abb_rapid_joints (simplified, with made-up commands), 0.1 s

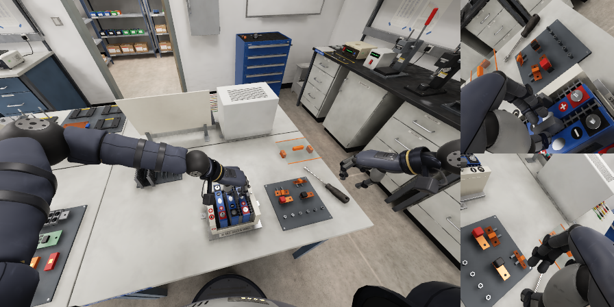R joints 112 105 -113 122 97 -56 -21, 390 -400 243, 0 0 -100, 82 57 0, 27, tips 15 26 124, 24 68 125, 6 68 125, -10 40 66, -21 39 60. L joints 90 26 -116 109 72 -26 10, 423 -41 137, 3 -5 -100, -15 99 -5, 16, tips 14 -31 125, 23 -62 125, 6 -62 126, -10 -43 56, -22 -42 51. Torso joints 867. Base. Camera 129 -4 677, 67 -4 -74, -5 -100 0
T_ROB_R: MoveAbsJ [111.7,104.8,-113.4,121.6,96.7,-55.5,-20.9], v10, fine, tool0;
T_ROB_R: g_MoveTo 27.5;
T_ROB_R: Set_thumb [15.0,25.8,124.5];
T_ROB_R: Set_index [24.1,68.3,125.1];
T_ROB_R: Set_middle [6.1,68.3,125.0];
T_ROB_R: Set_ring [-9.9,40.0,66.2];
T_ROB_R: Set_little [-21.5,39.0,59.6];
T_ROB_L: MoveAbsJ [89.9,25.8,-116.0,109.4,72.2,-25.8,10.0], v10, fine, tool0;
T_ROB_L: g_MoveTo 16.1;
T_ROB_L: Set_thumb [13.7,-31.0,124.7];
T_ROB_L: Set_index [23.5,-62.2,125.2];
T_ROB_L: Set_middle [5.7,-61.9,126.0];
T_ROB_L: Set_ring [-10.1,-42.8,56.0];
T_ROB_L: Set_little [-21.7,-41.6,51.0];
Set_torso [866.7];
Set_base [0.0,0.0,0.0];

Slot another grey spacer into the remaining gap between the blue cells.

T_ROB_R: MoveAbsJ [111.7,104.7,-113.4,121.6,96.6,-55.4,-20.8], v10, fine, tool0;
T_ROB_R: g_MoveTo 28.0;
T_ROB_R: Set_thumb [14.9,25.3,124.4];
T_ROB_R: Set_ring [-9.9,40.0,66.3];
T_ROB_R: Set_little [-21.3,39.0,59.7];
T_ROB_L: MoveAbsJ [92.5,27.6,-116.2,110.3,77.1,-25.9,6.6], v150, fine, tool0;
T_ROB_L: g_MoveTo 18.3;
T_ROB_L: Set_thumb [14.7,-29.7,123.7];
T_ROB_L: Set_index [23.5,-62.5,125.2];
T_ROB_L: Set_middle [5.7,-63.4,125.6];
T_ROB_L: Set_ring [-10.1,-41.1,61.9];
T_ROB_L: Set_little [-21.2,-39.8,55.9];
